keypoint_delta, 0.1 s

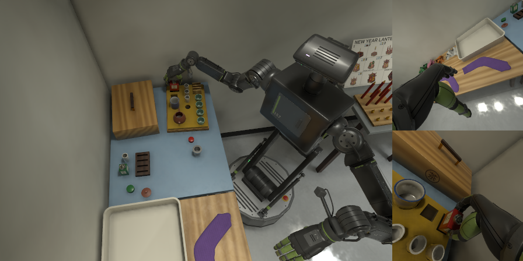R -140 1139 1090, -8 99 10, -99 -7 -9, 51, tips 16 10 125, 24 76 126, 6 75 126, -10 42 56, -22 42 51. L 317 892 141, 1 100 0, 94 -1 35, 96, tips 15 12 123, 21 -106 124, 4 -106 125, -13 -107 122, -28 -104 102. Base. Camera 1236, 0 84 54, 100 0 0

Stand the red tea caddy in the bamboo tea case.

R503502496480499503509499506t501518498i499491499m500490498r500500500l500500500 L500500500500500500500500500 B500500500
